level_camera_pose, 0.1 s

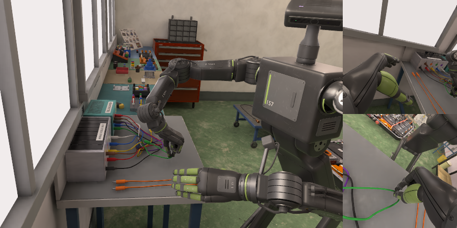R 35 556 991, -2 100 8, 97 0 23, 0, tips 17 39 125, 19 53 126, 7 45 63, -10 43 56, -22 42 51. L 91 411 620, -34 53 77, 94 23 26, 96, tips 15 12 123, 21 -106 124, 4 -106 125, -13 -107 122, -28 -104 102. Base. Camera 602, 2 36 93, 100 -6 0
R509639498498600508597500523000t500500500i500500500m500500500r500500500l500500500 L523603405466553577594523526096t500500500i500500500m500500500r500500500l500500500 B500500500

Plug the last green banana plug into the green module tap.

R512640492499600507599500512000t500519493i500482493r499499500
